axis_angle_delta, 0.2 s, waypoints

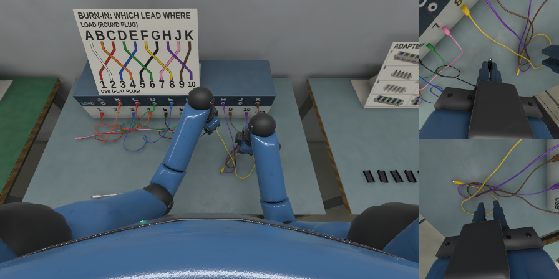R 428 -127 106, 16 10 -98, 97 -20 13, 21. L 496 4 136, 14 -10 -99, -73 -68 -4, 8. Base. Head 0 62. Camera 95 0 803, 47 0 -88, 0 -100 0

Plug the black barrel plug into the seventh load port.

right position: -0.9 1.3 -0.3; rotation: -0.05 -0.02 1.00 14.7
left position: 2.6 0.5 0.7; rotation: -0.04 0.00 1.00 14.8; gripper: 0.0
base: 0.0 0.0 0.0
head: -0.1 0.0
